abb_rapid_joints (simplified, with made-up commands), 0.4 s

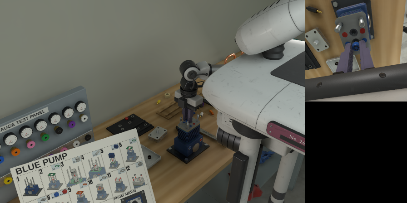R joints 86 97 -70 142 -70 96 -33, 513 -66 993, 0 1 -100, -100 -2 0, 14. Torso joints 626. Base. Camera -176 713 1751, 64 -55 -54, -67 -74 -3
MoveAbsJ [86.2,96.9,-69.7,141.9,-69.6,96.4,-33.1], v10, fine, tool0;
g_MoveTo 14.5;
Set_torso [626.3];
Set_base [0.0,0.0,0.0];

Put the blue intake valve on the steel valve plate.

MoveAbsJ [86.3,96.3,-71.4,142.6,-71.4,95.7,-33.0], v30, fine, tool0;
g_MoveTo 9.3;
Set_base [0.1,0.0,0.0];
